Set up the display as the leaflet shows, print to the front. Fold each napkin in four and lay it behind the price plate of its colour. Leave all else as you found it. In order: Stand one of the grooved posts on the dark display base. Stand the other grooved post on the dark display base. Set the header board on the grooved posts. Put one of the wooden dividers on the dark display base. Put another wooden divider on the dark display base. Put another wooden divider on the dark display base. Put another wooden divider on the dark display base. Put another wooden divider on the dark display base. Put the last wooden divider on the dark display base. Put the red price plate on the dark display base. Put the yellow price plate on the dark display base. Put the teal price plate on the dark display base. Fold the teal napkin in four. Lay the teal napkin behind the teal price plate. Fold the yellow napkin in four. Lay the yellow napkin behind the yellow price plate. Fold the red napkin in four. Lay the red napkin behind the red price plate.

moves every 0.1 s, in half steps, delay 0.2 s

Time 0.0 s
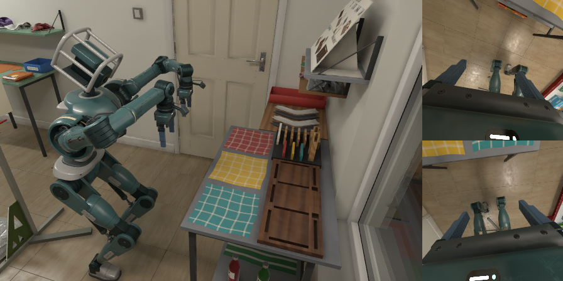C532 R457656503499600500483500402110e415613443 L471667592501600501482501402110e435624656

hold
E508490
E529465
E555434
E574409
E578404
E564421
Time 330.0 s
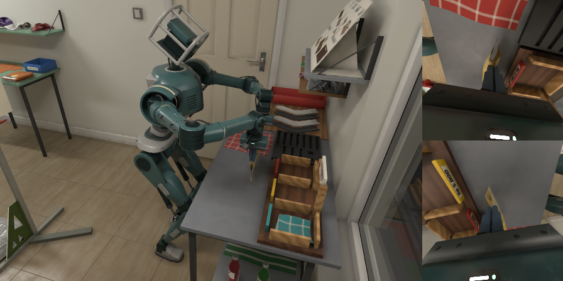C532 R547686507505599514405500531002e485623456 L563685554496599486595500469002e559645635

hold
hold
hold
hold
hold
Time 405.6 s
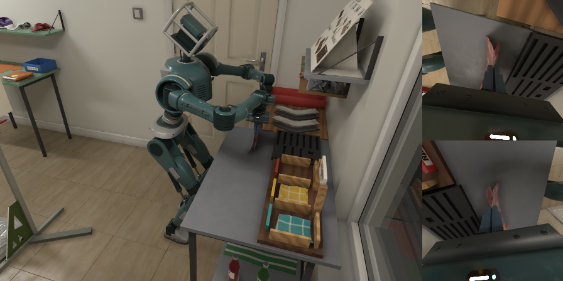C532 R562688571504599515405499530002e514632505 L577687618495599486595501469002e563646698

R502496460 L500498460
R498500456 L499500458
R498502454e474496477 L498502456
R496502455e474496479 L498502454
R498502456e474494479 L496504455
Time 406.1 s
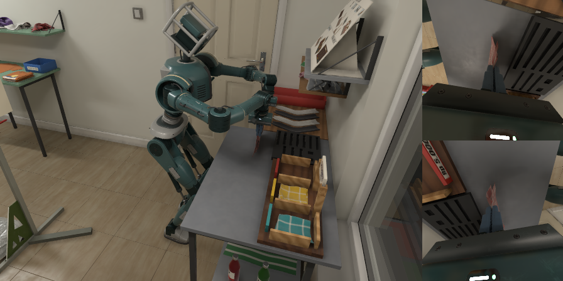C532 R563686561504599515405499530002e509631500 L578686608495599486595501469002e566646689

R498504456e475498481 L497504457
R498502456 L497502457
R496502455 L498500456
R497504457 L497502459
R498502461 L498504463
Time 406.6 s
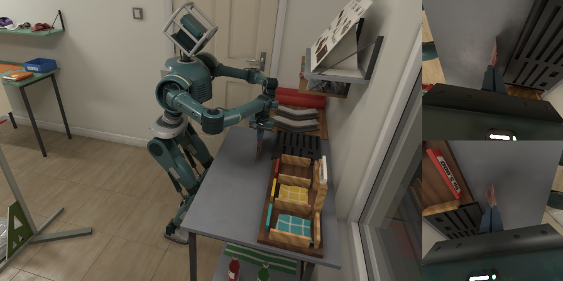C532 R562686549504599515405499530002e503630495 L577686596495599486595501469002e569646678

R499502471 L499502471
R500502481 L498500482
hold
hold
L500500500
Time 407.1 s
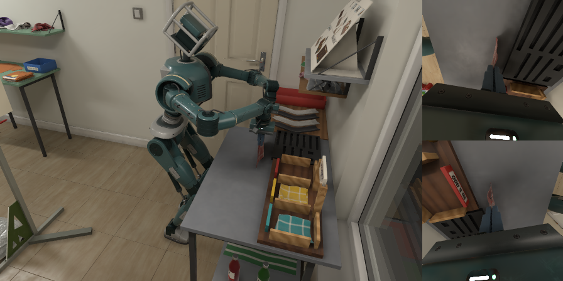C532 R562687541504599515405499530002e498630492 L577687589495599486595501469002e570646670

hold
hold
hold
hold
R501500502
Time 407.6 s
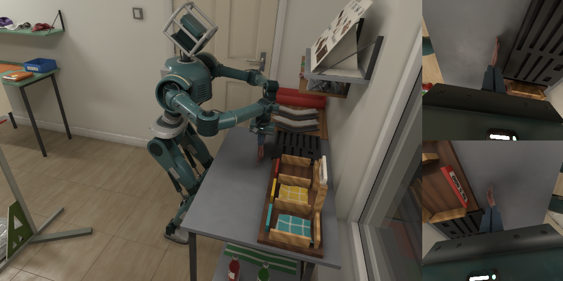C532 R562687542504599514405499530002e498630492 L577687589495599485595501469002e569646669

hold
hold
hold
hold
hold
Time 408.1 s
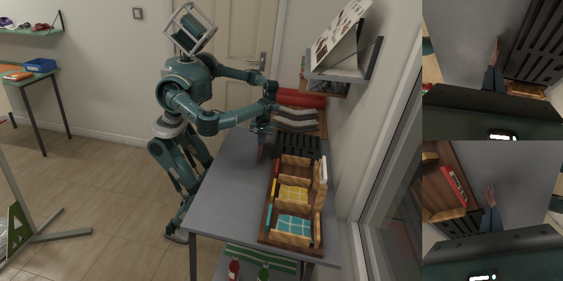C532 R562687542504599514405499530002e498630492 L577687589495599485595501469002e570646669

hold
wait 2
R496500501 L496502501
R490504503499500498500 L490504503
R483508506 L483508506
R475512508499500498500 L477512507501500497500
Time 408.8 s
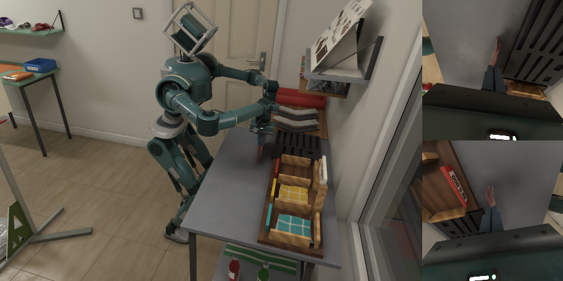C532 R561687542504599515405499530002e498630492 L576687589495599485595501469002e569646669

R473514507499502496500 L474516511500500494500
R471516507498500492500 L473518509498500492500
R473518509497500490500 L473520509498500492500
R475520508497500490500 L473520509497500490500
R475520508497500490500 L475520508497500490500
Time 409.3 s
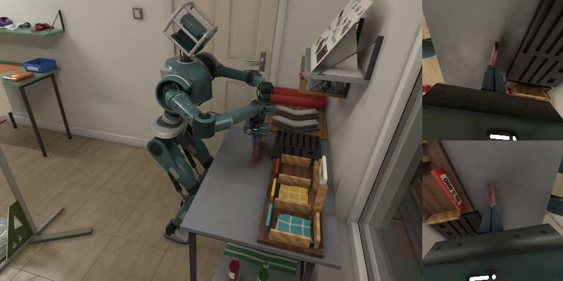C532 R555690544508599513405503531002e494632489 L571690591498599485595497469002e569648673

R475520508497500490500 L475522508497500490500
R475522508497500490500 L476522510497500490500
R475522508497500490500 L478522509497500490500
R475522508497500490500 L477524507499500490500
R477522507497500490500 L477522507499500490500
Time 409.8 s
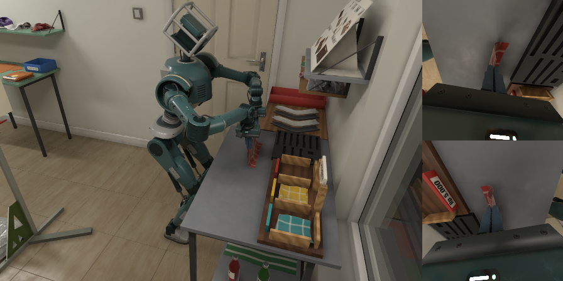C532 R549695546516598510406512530002e488634487 L564695593507598482594488469002e568652676

R477522507496500489500 L477522507496500489500
R477522507496500489500 L478522509496500489500
R477522507497500490500 L475524508497500490500
R477524507497500490500 L477524507497500490500
R477522507496500489500 L477524507496500489500
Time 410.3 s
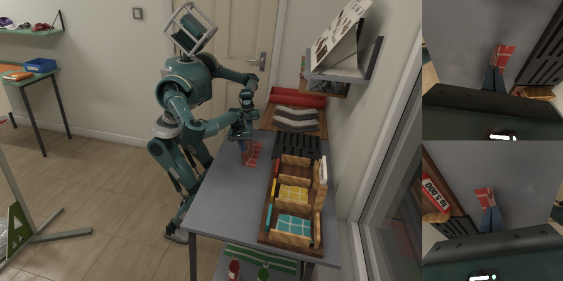C532 R543701548526596507407523530002e484637485 L558701595516596479593478470002e566655679

R477522507496500489500 L478522509496500489500
R477524507496500489500 L478522509498500488500
R477524507497500490500 L477524507499500490500
R477524505497500490500 L479524507496500489500
R477522505496500489500 L479524507496500489500
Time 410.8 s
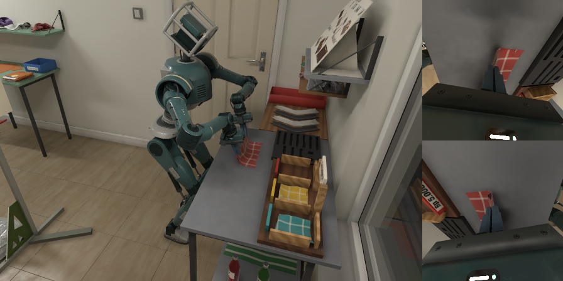C532 R537707550535594504410533529002e480641485 L552707597526594476590468471002e564660680

R479522507496500489500e490516501 L479522507496500489500
R481522506497500490500e492516502 L481522506497500490500
R487516504498500492500e494512502 L485516507498500492500
R490510503e496508499 L491510505
hold
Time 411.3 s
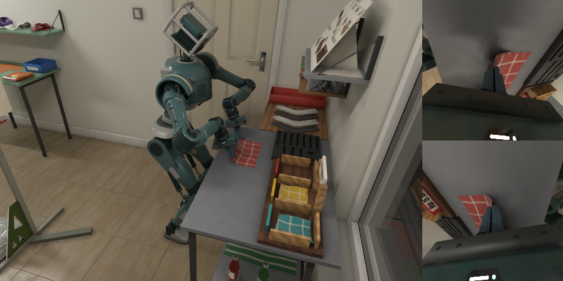C532 R531713552544590501413542527002e477646485 L546713598534590473587458472002e562665680

L500502500
hold
hold
R500500500499500498524 L500500500499500498524
hold
hold
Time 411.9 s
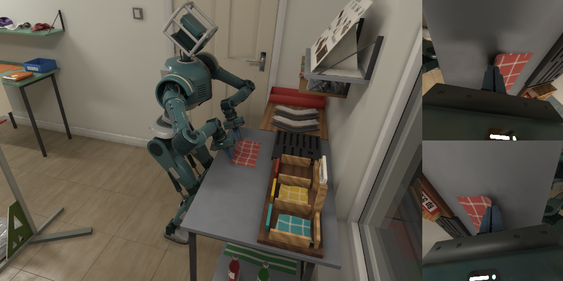C532 R530714552545589501414543527002e476647485 L545714599536589473586457472002e561666680

hold
hold
hold
R500500500501500502500 L500498500501500502500
R498496501502500506500 L496496501502500506500
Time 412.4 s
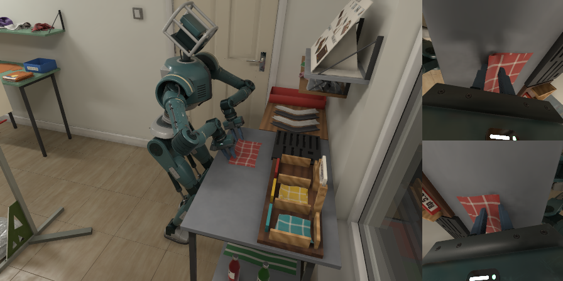C532 R530714552546589500414544527026e476647485 L545714599537589472586456472026e561666680

R494490502504500511500 L492490502504500511500
R490482501506500519500 L489482504507500521500
R488476502509500529500 L489474504509500529500
R496472499511502534500 L496472501511500534500
R508472498512500536500 L508470498511500534500
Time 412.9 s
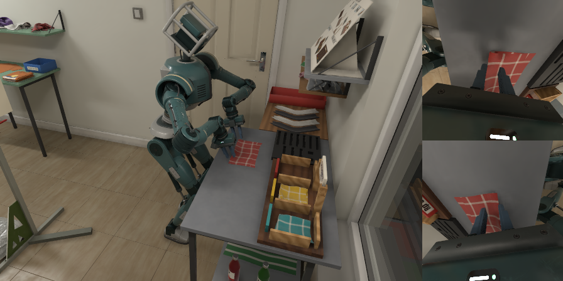C532 R528712553536593504410534529026e477645485 L543712599526593476590467471026e562664680

R518474496510500532500 L517472494510500532500
R525478494509500529500 L525476492509500529500
R535490491507500521500 L534488489505500522500
R544500488504500511474e530490509 L542498486502500512474
R549508488 L548508486
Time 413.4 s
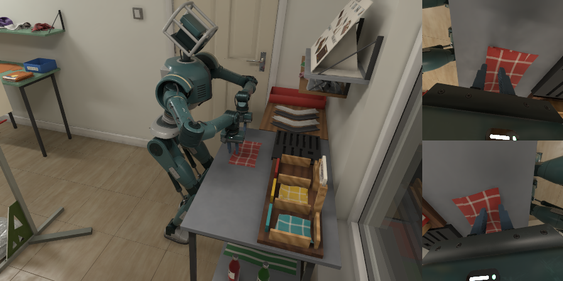C532 R532705551509599513405504531026e482639485 L547705598499599485595496469026e564659679

R550512486501500502500 L550514486
R546522487 L547522489500500500500
R542528488 L543528490
R533536491 L533536491
R525540492 L525540492
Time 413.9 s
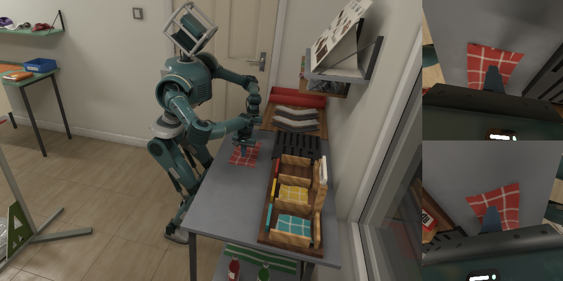C532 R544709548504599514405500531000e490638488 L559709595496599486595500469000e565658678

R517534493 L515532493
R511522496 L510522497
L504510499
hold
L500500500
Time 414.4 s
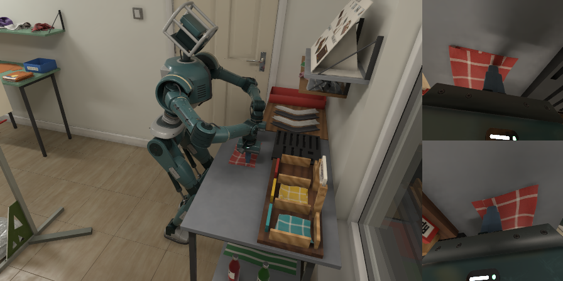C532 R549717546505599514405500531000e493642490 L564717594496599486595500469000e564661676

hold
R500500500
R500502500 L500502500
hold
R500504500 L500504500
L500504500
R500504500 L500504500
L499504498
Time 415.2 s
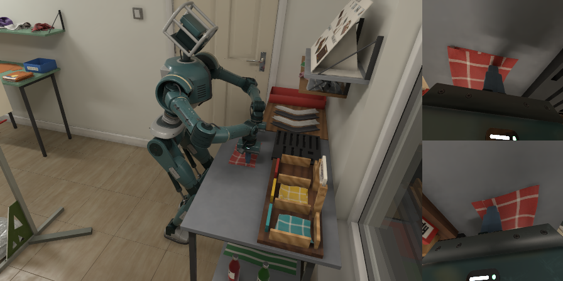C532 R549717546505599514405500531000e493643490 L564717594496599486595499469000e564661676

R501504502
L500504500
R500504500
L502504499
R504504499 L505504496
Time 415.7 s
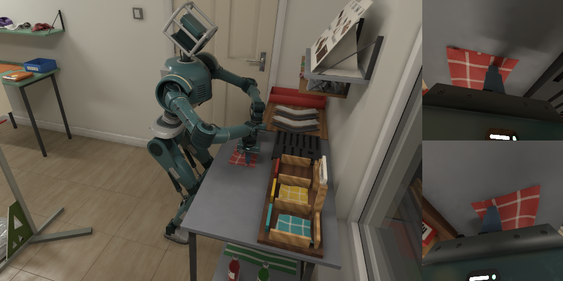C532 R549718547505599514405500531000e494643491 L564718594496599486595500469000e564662676

R508504498 L507504496
R510504499 L510504497
R510502497 L511504496
R510504497 L513502496
R510504497 L513502494
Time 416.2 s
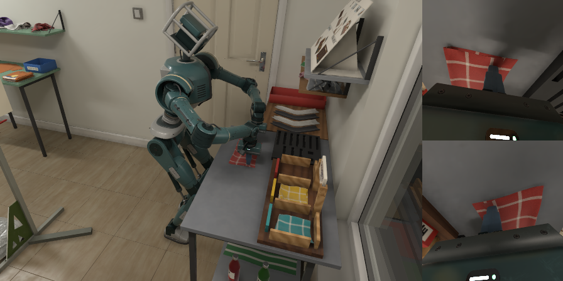C532 R550719546505599514405500531000e494643491 L565718593496599486595500469000e564661675

R508502498 L511504494
R509502495 L511504494
R509502495 L511502496
R509504495 L511502496
R509504495 L511504496
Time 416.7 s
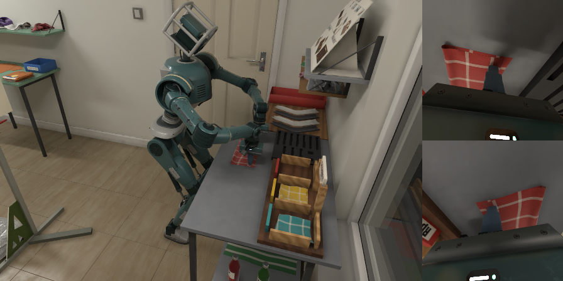C532 R553719546505599514405500531000e495644492 L568718592496599486595500469000e564661674

R509502495 L509504495
hold
R502504499 L504504499
hold
hold
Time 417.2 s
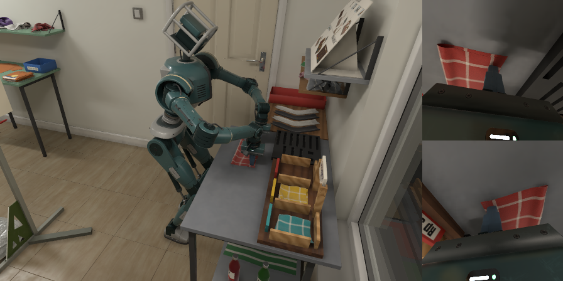C532 R555719545505599514405500531000e496644492 L570718591496599486595500469000e564661673

hold
R500494500 L501492502
R501484502 L502480506
R502470506499494498500 L503462516
R499464511499488498540 L501450529500500500540
R499468515497480499540 L500448546500500500540
R500480519496472501540 L498456559501498502540
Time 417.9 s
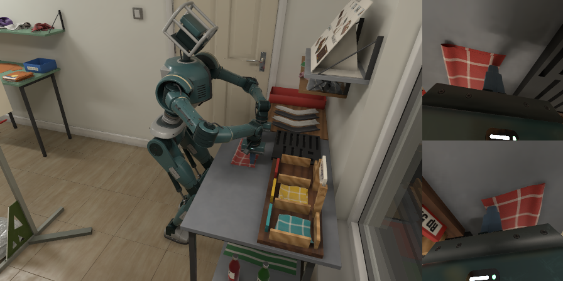C532 R555715545505599514404501530000e496642492 L571714593496599486595499469000e565659675

R501488523494466500540 L497460568501498502540
R499492523494464500537 L496462573500500500540
R499494523494464500500 L499464574
R499494523494466500500 L498466572
R501494523494464500500 L497468575501500502500
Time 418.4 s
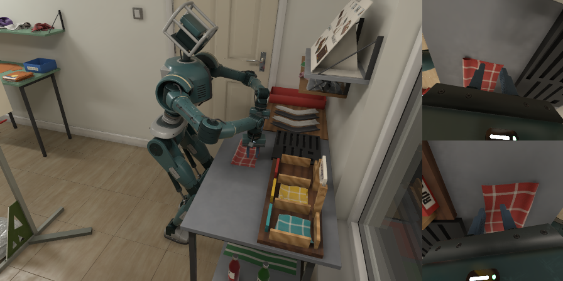C532 R555710550502599511400502504037e500640494 L570702608496599486595499470038e564653690

R501494523494464500500 L495470575
R499494523494464500500 L494472578
R500494525496464499500 L493474576
R500494527496464499500 L491476576
R503496528496464499500 L491476576
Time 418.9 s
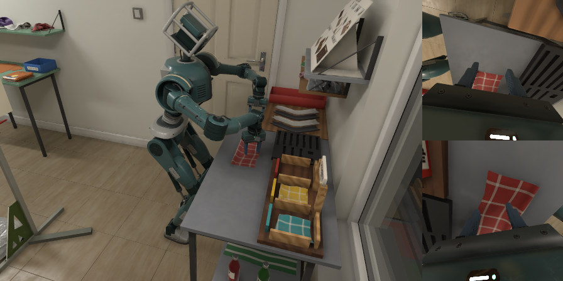C532 R555708556499600506404501472056e506639498 L569694628496599486595500470060e557647709

R504498532496464499500 L492478574
R504502539497464499500e530492528 L494480567
R503502541497464499500e531494532 L496484552498500501500
R503502543497464499500 L497490535
R505502542498464501500 L499496515
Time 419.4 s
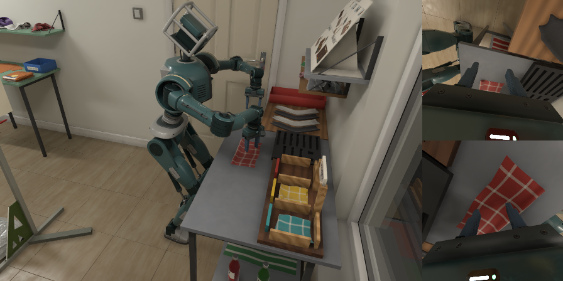C532 R556708564499600502419500442056e513638504 L567688647496599486595500470060e544640725

R505504542498464501500
R505502542497464499500
R505502541497464499500 L500500500
R505502541497464499500
R505504542500466500500
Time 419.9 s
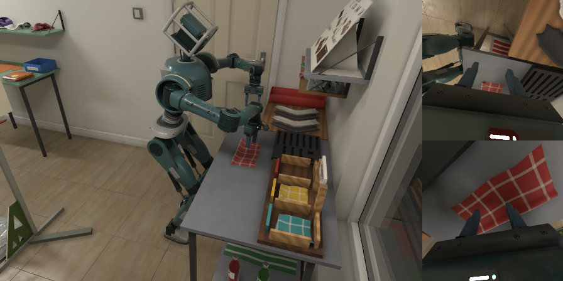C532 R557708576498600500442499419056e521638513 L567686652496599485595500469060e540638729

R507508546500470500500
R509514548500476500500
R509524548497484499500
R508530546499492498500
R507526535
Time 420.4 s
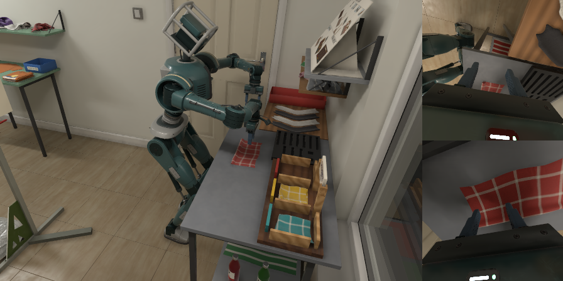C532 R559710587499600498468498405056e527639523 L567686652496599485595500470060e540638729

R505518523500500500500
hold
hold
R500500500
hold
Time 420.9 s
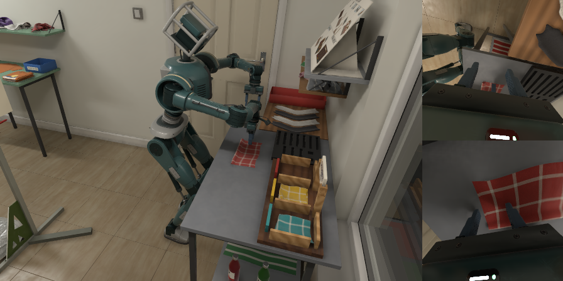C532 R560716595499600498471497404056e530642531 L567686652496599485595500470060e540638729

hold
R500504500
R500510500
R500512500
R502510499
hold
